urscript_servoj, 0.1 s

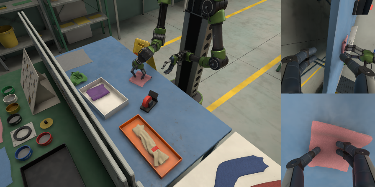R joints -34 17 91 -41 -102 -104, 525 -6 19, 0 0 -100, -60 80 0, 39, tips 0 -29 145, 12 28 147, -12 27 147. L joints -94 -30 106 -99 -96 -77, 299 55 7, 87 0 -50, 50 0 87, 60, tips 0 39 145, 12 -38 146, -12 -38 146. Torso joints 578. Base. Camera 1140 888 944, -40 -57 -72, -80 60 -3
servoj([-0.5920, 0.2988, 1.5883, -0.7108, -1.7762, -1.8132]) # right
rq_move(176) # right
set_thumb([0.000, -0.029, 0.145]) # right
set_index([0.012, 0.028, 0.147]) # right
set_middle([-0.012, 0.027, 0.147]) # right
servoj([-1.6327, -0.5251, 1.8504, -1.7283, -1.6734, -1.3403]) # left
rq_move(135) # left
set_thumb([0.000, 0.039, 0.145]) # left
set_index([0.012, -0.038, 0.146]) # left
set_middle([-0.012, -0.038, 0.146]) # left
set_torso([0.578])
set_base([0.000, 0.000, 0.0000])

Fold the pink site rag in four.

servoj([-0.5931, 0.2585, 1.6382, -0.6794, -1.6842, -1.9417]) # right
rq_move(175) # right
set_thumb([0.000, -0.028, 0.146]) # right
set_middle([-0.012, 0.028, 0.146]) # right
servoj([-1.6318, -0.5252, 1.8511, -1.7284, -1.6726, -1.3408]) # left
rq_move(133) # left
set_middle([-0.012, -0.038, 0.147]) # left
